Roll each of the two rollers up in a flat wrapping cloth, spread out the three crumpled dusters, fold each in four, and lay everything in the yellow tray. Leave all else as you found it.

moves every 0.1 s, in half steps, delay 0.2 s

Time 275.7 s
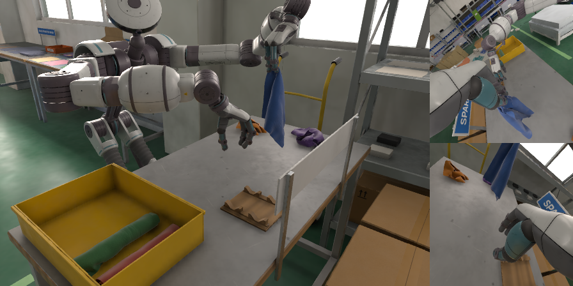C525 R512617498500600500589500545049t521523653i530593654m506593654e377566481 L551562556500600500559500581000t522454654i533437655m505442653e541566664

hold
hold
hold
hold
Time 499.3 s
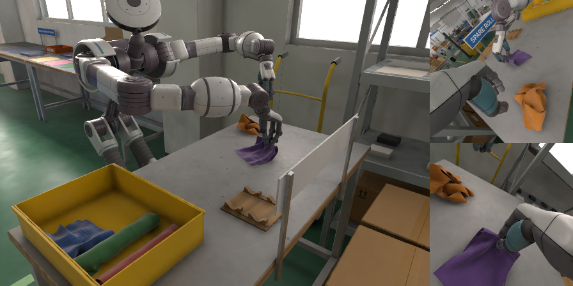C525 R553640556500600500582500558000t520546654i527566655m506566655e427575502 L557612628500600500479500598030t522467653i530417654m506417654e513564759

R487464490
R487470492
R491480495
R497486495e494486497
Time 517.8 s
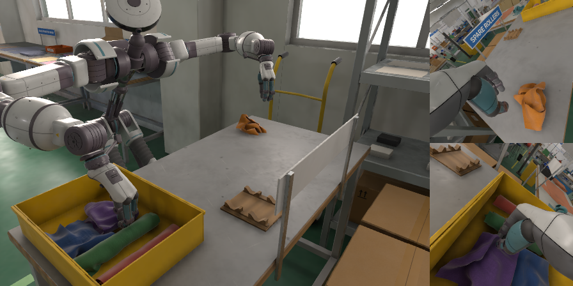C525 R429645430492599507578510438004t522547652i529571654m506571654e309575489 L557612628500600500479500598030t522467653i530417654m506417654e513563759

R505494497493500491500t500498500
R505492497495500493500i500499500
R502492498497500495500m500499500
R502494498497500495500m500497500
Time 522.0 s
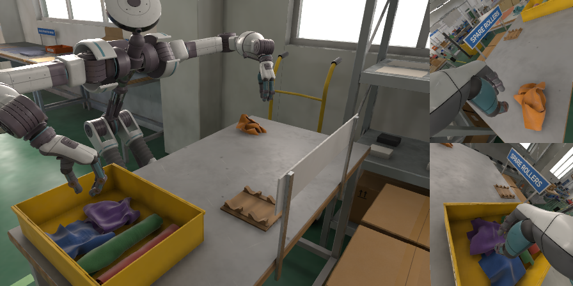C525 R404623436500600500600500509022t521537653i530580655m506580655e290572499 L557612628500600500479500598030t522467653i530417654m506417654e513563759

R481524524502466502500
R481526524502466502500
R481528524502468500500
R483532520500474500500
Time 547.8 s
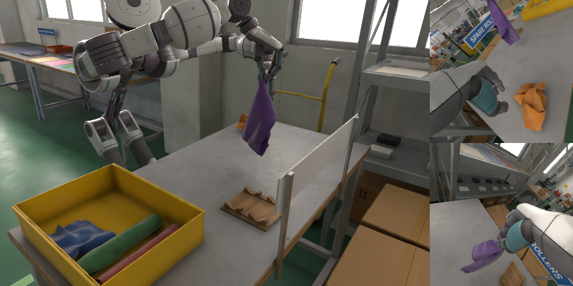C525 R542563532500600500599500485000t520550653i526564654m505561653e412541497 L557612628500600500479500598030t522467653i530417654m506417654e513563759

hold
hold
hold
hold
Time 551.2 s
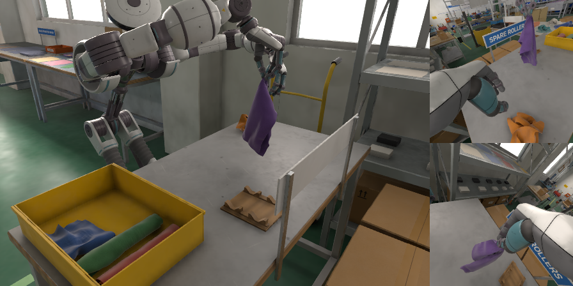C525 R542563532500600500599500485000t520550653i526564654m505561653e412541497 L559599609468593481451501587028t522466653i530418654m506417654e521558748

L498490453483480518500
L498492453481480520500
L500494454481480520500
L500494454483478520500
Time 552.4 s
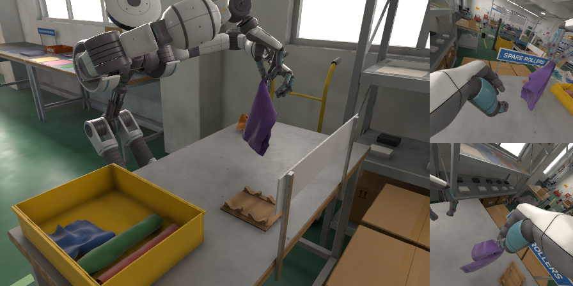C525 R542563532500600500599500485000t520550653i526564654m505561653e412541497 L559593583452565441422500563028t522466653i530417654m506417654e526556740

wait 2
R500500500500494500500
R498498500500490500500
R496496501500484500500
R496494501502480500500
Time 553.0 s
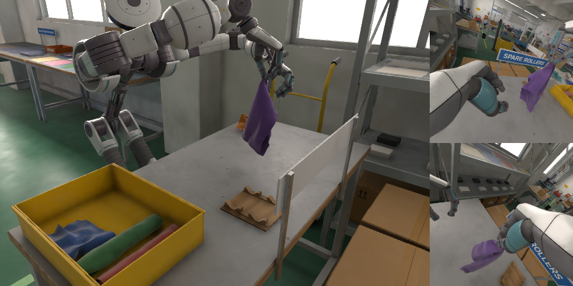C525 R542563532500600500599500487000t520550653i526564654m505561653e412541497 L559592582452564440422500562028t522466653i530417654m506417654e526556740

R496494501502478500500
R496496501500476500500
R496496501500476500500
R495494503500474500500
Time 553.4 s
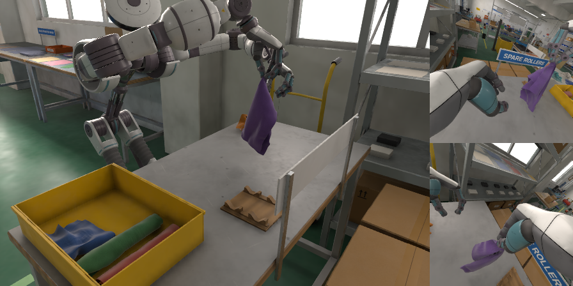C525 R541562532500600500600500500000t519550653i526564654m505561653e411543496 L559592582452564440422500562028t522466653i530417654m506417654e526556740

R495494503500474502500
R496494501500474502500
R496494501502476500500
R496494501502476500500e502508500
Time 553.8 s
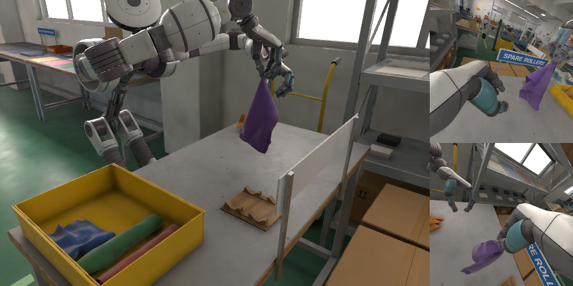C525 R540561532500600500599500516000t519550653i526564654m505561653e412546496 L559592582452564440422500562028t522466653i530417654m506417654e526556740

R496494501500476500500
R495494503500474500500 L500500500
R496496501500474500500
R496494501500474500500
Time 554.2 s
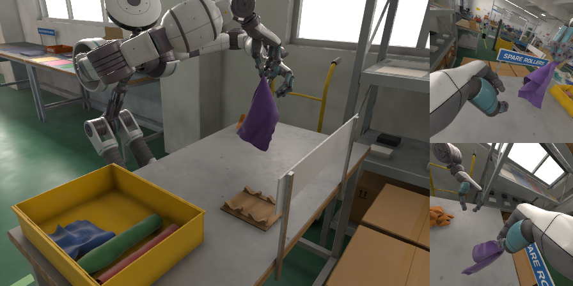C525 R539560533500600500594500535000t519549653i526563654m505562654e413547496 L559592582452564440422500562028t522466653i530417654m506417654e526556740

R496494501500476502500
R495494503500476502500
R494492503500474500500
R494494501500474500500
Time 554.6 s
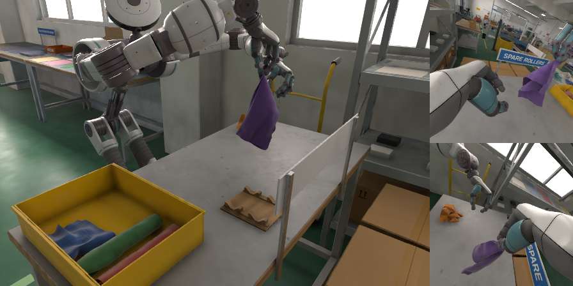C525 R538559533500600500587500550000t519549653i526563654m505562654e416550497 L559592582452564440422500562028t522466653i530417654m506417654e526556740

R496494501502474500500e517496510
R495496503502476502500
R496494501500476502500
R495488503500474500500
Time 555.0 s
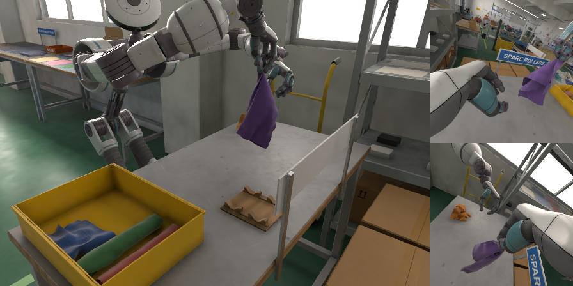C525 R537558534500600500574500567000t519549653i526563654m505562654e419550499 L559592582452564440422500562028t522466653i530417654m506417654e526556740

R496494501500474500500
R496496501500476500500
R496494501500476500500
R495494503500476502500
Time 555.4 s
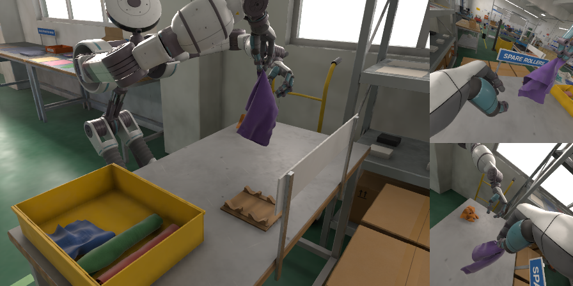C525 R536556534500600500561500579000t518549653i526563654m505562654e423550502 L559592582452564440422500562028t522466653i530417654m506417654e526557740

R495496503500478502500
R496496501500480500500
R498496500500486500500
R498498500500490500500
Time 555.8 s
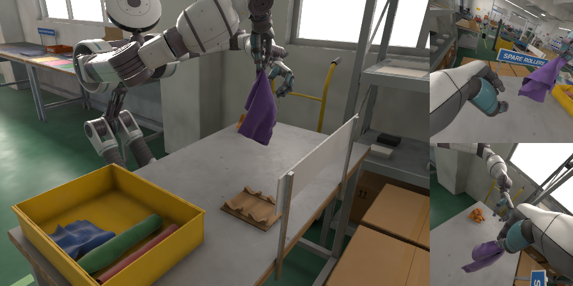C525 R535555534500600500547500588000t518549653i526563654m505562654e427550505 L559592582452564440422500562028t522466653i530417654m506417654e526557740

hold
hold
hold
hold
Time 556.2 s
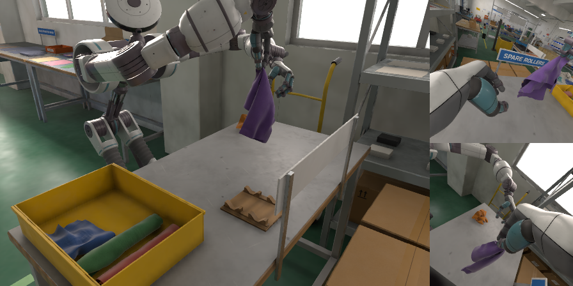C525 R534555534500600501540499592000t518549653i526562654m505562654e429550506 L559592582452564440422500562028t522466653i530417654m506417654e526557740

hold
hold
hold
hold
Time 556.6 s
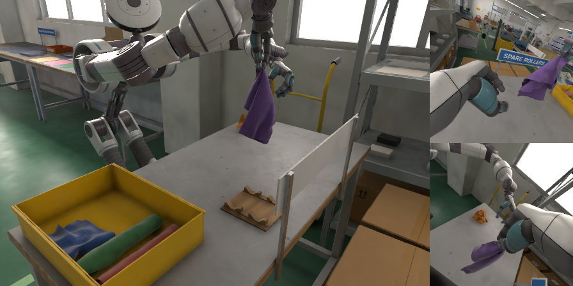C525 R534555534500600500540500592000t518549653i526562654m505562654e429550506 L559592582452564440422500562028t522466653i530417654m506417654e526557740

hold
hold
hold
hold
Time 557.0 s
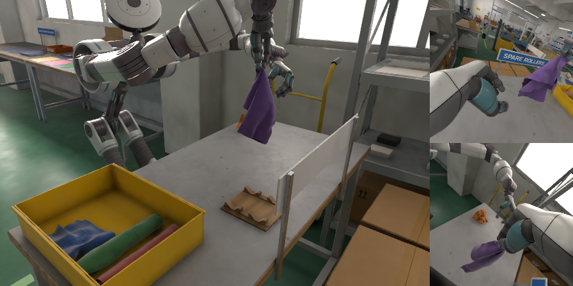C525 R534555534500600500540500592000t518549653i526562654m505562654e429550506 L559592582452564440422500562028t522466653i530417654m506417654e526557740

hold
hold
hold
hold
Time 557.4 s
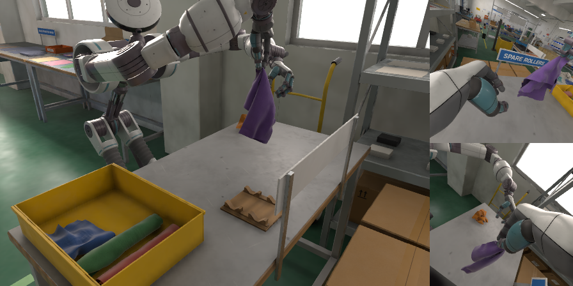C525 R534555534500600500540500592000t518549653i526562654m505562654e429550506 L559592582452564440422500562028t522466653i530417654m506417654e526557740

hold
L493500493500496502500t500498500i500502500m500502500
L484498486498494502500t500496500m500501500e501486494
L471496476496492501500t499500500i500501500e501480492
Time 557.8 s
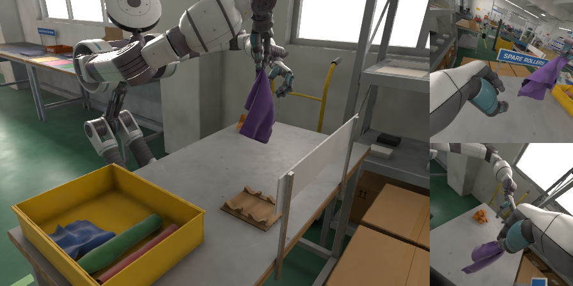C525 R534555534500600500540500592000t518549653i526562654m505562654e429550506 L559592582452564440422500562028t522466653i530418654m506418654e526557740

L464496471496490501500t500498500i500502500m500501500
L460496466495488503500t500501500i500501500
L459494464495486503500e506492487
L457494464495486503500
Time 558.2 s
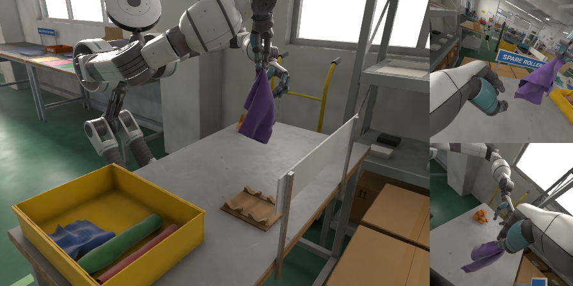C525 R534555534500600500540500592000t518549653i526562654m505562654e429550506 L553592577456562435418500557024t521464653i530420654m506419654e526553738

L455496463494486503500
L455494461494488503500
L455494461494488503500
L457494462494486503500
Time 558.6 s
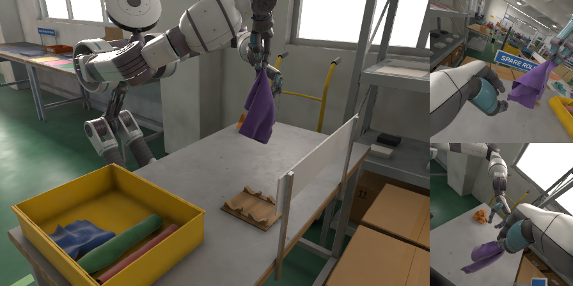C525 R534555534500600500540500592000t518549653i526562654m505562654e429550506 L545590569461558429413501549024t521465653i530420654m506420654e528552735

R500500500 L457496464494486503500e516514470
L457496464494486503500e517510466
L457494464494486503500e516508456
Re502498500 L462496467494488503500
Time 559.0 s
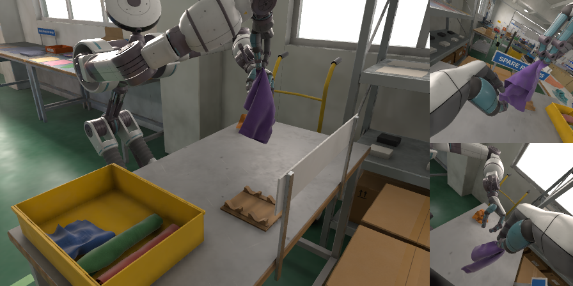C525 R534555534500600500540500592000t518549653i526562654m505562654e429550506 L537589562466555424409501541024t521465653i530420654m506420654e531554729

L468494471495490503500
L477494479
L482498487498496502500
L493500495
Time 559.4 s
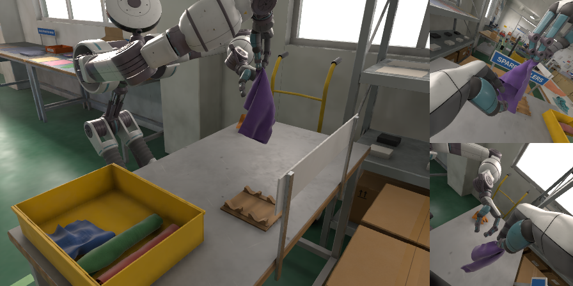C525 R534555534500600500540500592000t518549653i526562654m505562654e429549506 L529588554472551419405500533024t521465653i530420654m506420654e534556721

L498500498
hold
hold
hold
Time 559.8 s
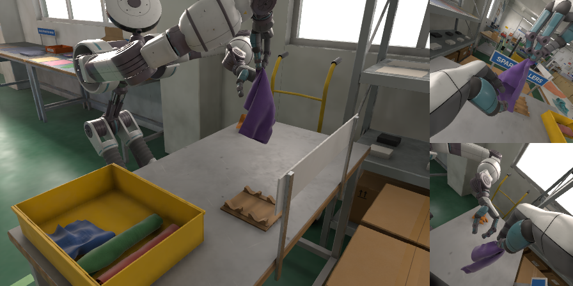C525 R534555535500600500540500592000t518549653i526562654m505562654e429550506 L527587552473550418405500531024t521465653i530420654m506420654e535557718

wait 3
L499502496
L499504492
L498504486
L497504481
L495506477
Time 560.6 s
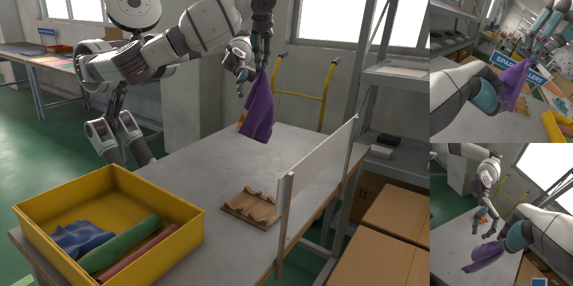C525 R534555535500600500540500592000t518549653i526562654m505562654e429550506 L527588552473550418405500532024t521465653i530420654m506420654e536557717

L495508477
L495508477
L495506477
L493502477e506492475
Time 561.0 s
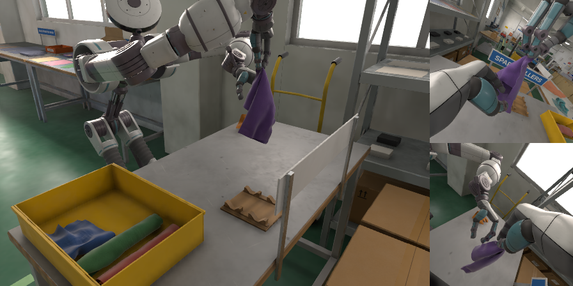C525 R534555534500600500540500592000t518549653i526562654m505562654e429550506 L526589547472550418405500532024t521465653i530420654m506420654e537557712

L491502477
L489500476
L487504478
L487498478
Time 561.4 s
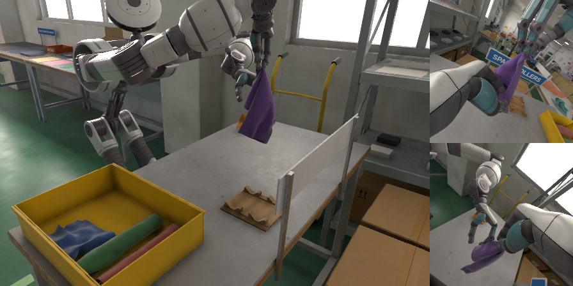C525 R534554535500600500540500592000t518549653i526562654m505562654e428549506 L525589542473550418405500532024t521465653i530420654m506420654e538556707

L487498480
L488498482
L490500486
L493500491
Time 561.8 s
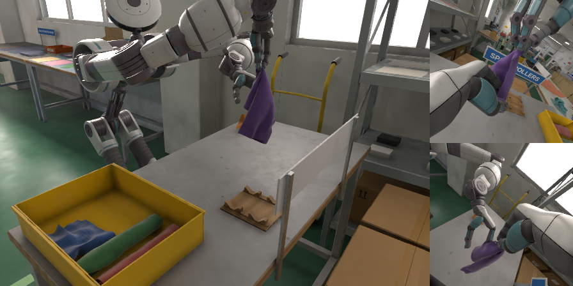C525 R534555534500600500540500592000t518549653i526562654m505562654e428549506 L523590538472550418405500532024t521465653i530420654m506420654e540557701

L495500493
hold
L498500498e499494494
Le499492496
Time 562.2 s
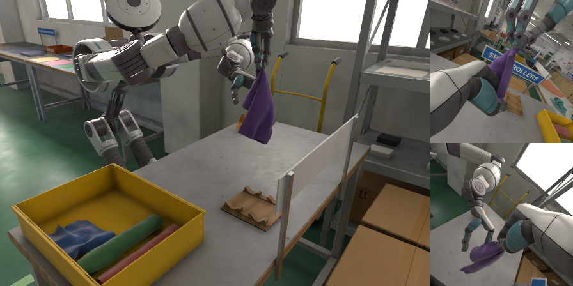C525 R534555534500600500540500592000t518549653i526562654m505562654e428549506 L521590535473550418405500531024t521465653i530420654m506420654e540557698

hold
hold
hold
hold
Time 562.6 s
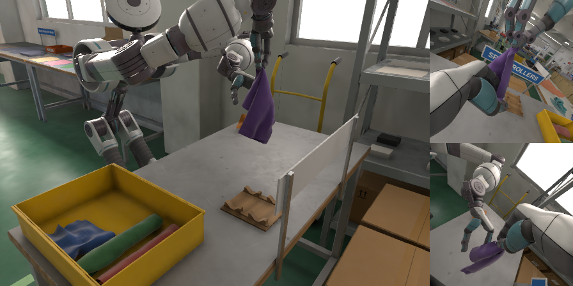C525 R534555534500600500540500592000t518549653i526562654m505562654e428549506 L520590535473550418405500531024t521465653i530420654m506420654e540556698

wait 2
Lt500497500i500504500m500504500
L502500500t500496500
Lt500496500i500505500m500505500
Lt500496500i500505500m500505500
Lt500496500i500505500m500505500
Lt500496500i500505500m500505500
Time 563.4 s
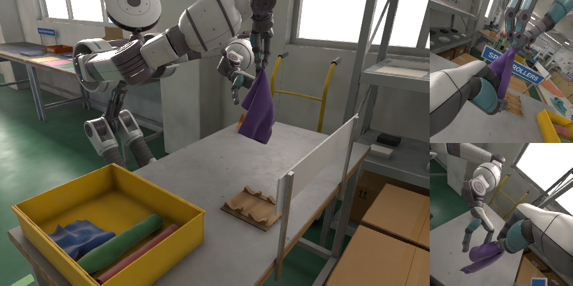C525 R534555534500600500540500592000t518549653i526562654m505562654e428549506 L521590535473550418405500531018t522462653i530424655m506423654e540556698

Lt500496500i500505500m500505500
Lt500496500i500505500m500505500
Lt499496500i500505500m500505500
Lt499496500i500506500m500505500
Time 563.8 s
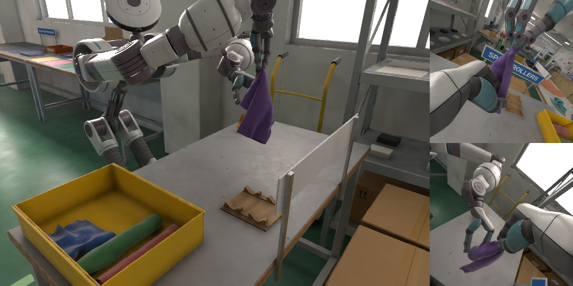C525 R534555534500600500540500592000t518549653i526562654m505562654e428549506 L521590535473550418405500532005t522456653i530431655m506430654e540556698

Lt500496500i500506499m500505500
Lt500495500m500505500
Lt500493500i500504499
Lt501490497i500509497m500502499
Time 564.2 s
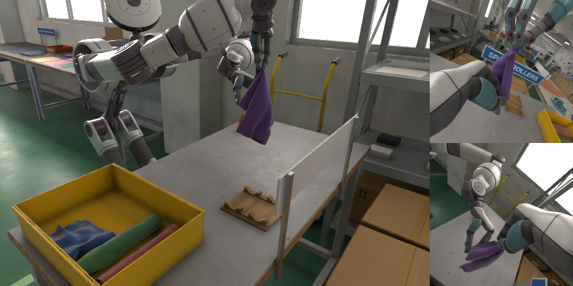C525 R534555534500600500540500592000t518549653i526562654m505562654e428549506 L521590535473550418405500532000t521454654i530435656m506437655e540556698

Lt503478492i499517493m501507496
Lt504468486i498524490m501510494
Lt504468486
L502500500
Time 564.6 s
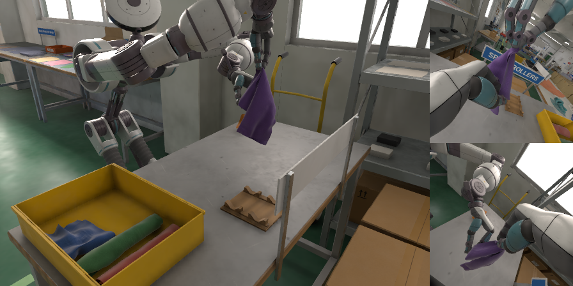C525 R534555534500600500540500592000t518549653i526562654m505562654e428549506 L521590535473550418405500532000t521452654i531436655m506440654e540556698

L502500498
L502500498i498523490
L502500498
L504500499
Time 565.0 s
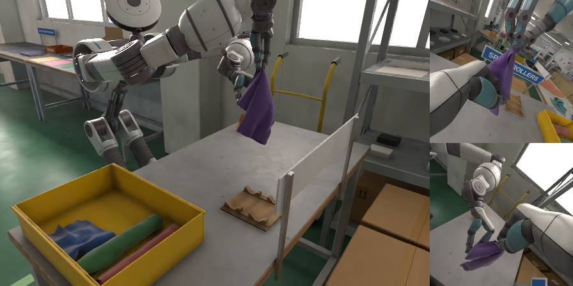C525 R534555534500600500540500592000t518549653i526562654m505562654e428549506 L521590535473550418405500531000t521451654i531436655m506442653e540556698

hold
L502500500
hold
hold
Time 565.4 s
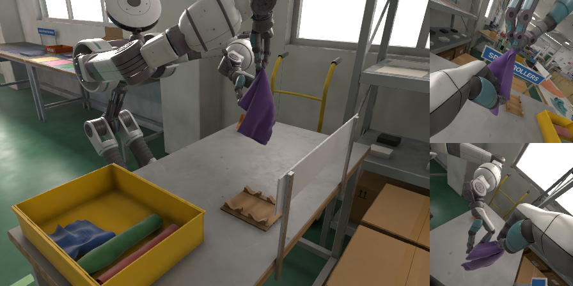C525 R534555534500600500540500592000t518549653i526562654m505562654e428549506 L522590535473550418405500532000t520451654i529436655m506443652e540556698

hold
hold
hold
hold
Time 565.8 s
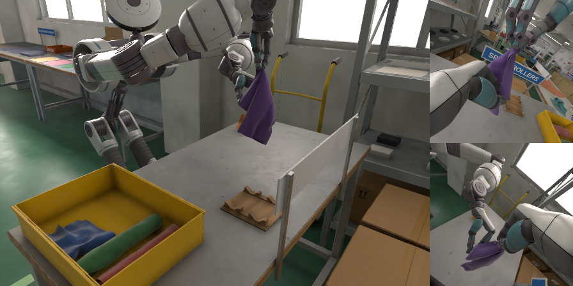C525 R534555534500600500540500592000t518549653i526562654m505562654e428549506 L522590535473550418405500532000t520451654i529436655m506443652e540556698

hold
hold
hold
hold
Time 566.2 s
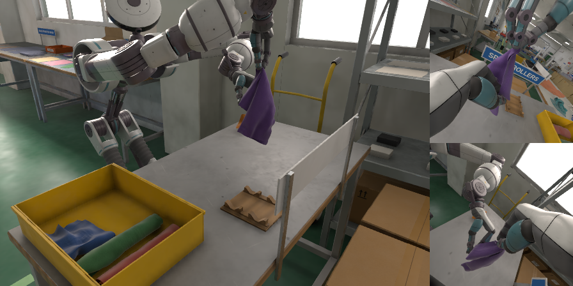C525 R534555534500600500540500592000t518549653i526562654m505562654e428549506 L522590535473550418405500532000t520451654i529436655m506443652e540556698

hold
L501496504500502498500
L502492512502504498500
L503486521504506499500
L502484527504508499500
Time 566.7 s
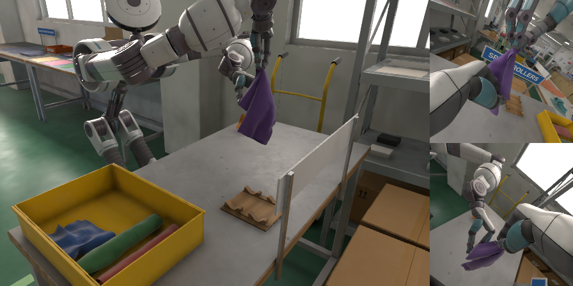C525 R534555534500600500540500592000t518549653i526562654m505562654e428549506 L522590535472550418405500532000t520451654i529436655m506443652e540556698

L504482531504508499500
L508480531506510497500
L510478532508510497500e487466539
L512476530508510497500e485462536
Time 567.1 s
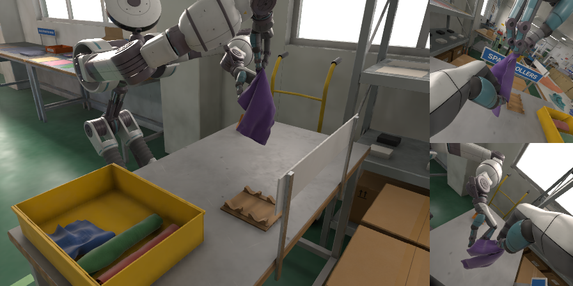C525 R534555534500600500540500592000t518549653i526562654m505562654e428549506 L522586540469553421407500537000t520451654i529436655m506443652e538553705

L512476530506510497500e485466536
L512476528507510495500
L512478528509510495500
L514478528508510497500
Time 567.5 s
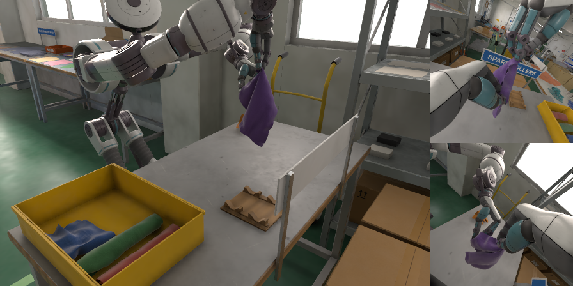C525 R534555534500600501540500592000t518549653i526562654m505562654e428549506 L524582547465557426410500543000t520451654i529435655m506443652e535546712

L516476528508510497500
L515478526509510495500
L511480524507510495500
L509482521506508497500
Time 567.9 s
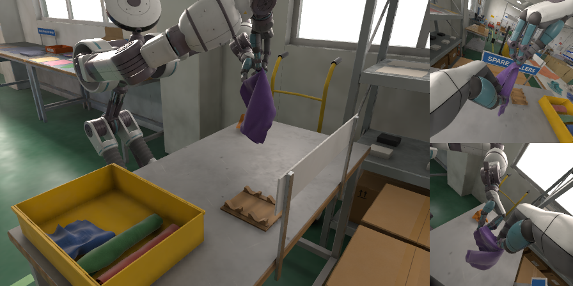C525 R534555534500600500540500592000t518549653i526562654m505562654e428549506 L527577553462562432413500549000t520451653i529435655m506443653e532541718

L508488515504506499500e496504512
L507492509e501514506
L503498505502502500500e502512500
Le500502498
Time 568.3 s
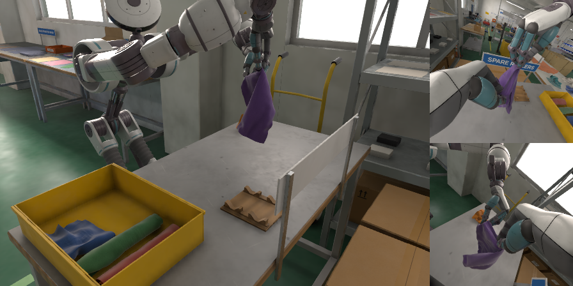C525 R534555535500600500540500592000t518549653i526562654m505562654e428549506 L529574557460566437416500554000t520451653i529435655m506443653e531540722

hold
hold
hold
hold
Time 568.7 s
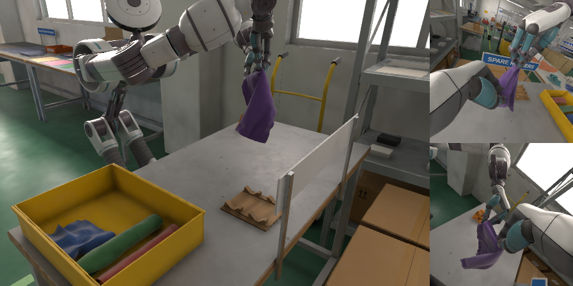C525 R534555534500600500540500592000t518549653i526563654m505562654e428549506 L529574558459567438416500555000t520451653i529435655m506443653e531541722

hold
hold
hold
hold
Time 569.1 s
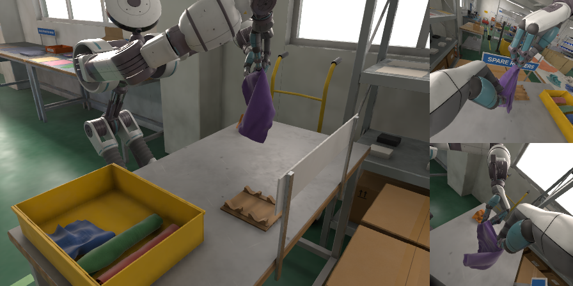C525 R534555535500600500540500592000t518549653i526563654m505562654e428549506 L529574558459567438416500555000t520451653i529435655m506443653e531541722

hold
hold
hold
hold
